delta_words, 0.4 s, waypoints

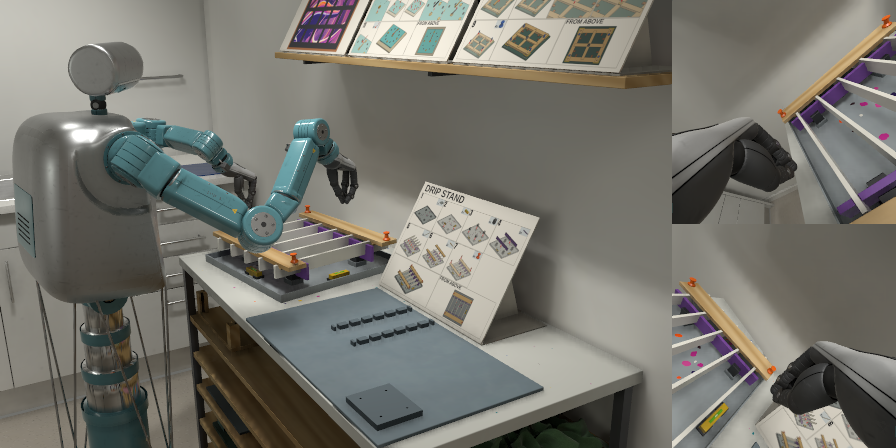R 8 450 1762, 5 100 4, 72 -6 69, 0, tips 14 45 123, 22 50 125, 5 49 124. L -285 532 2044, 3 100 2, -74 3 -67, 0, tips 13 -45 122, 21 -50 125, 4 -49 125. Base. Camera 687, -1 28 96, 100 2 0

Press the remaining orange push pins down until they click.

R left 93 down 61 near 69 tipnear 2 ccw 6 tipleft 2t503515493i498487494m500495497 L left 66 down 3 near 50 tipnear 1 ccw 4 tipleft 1t504487494i499512494m501505497 B500500500
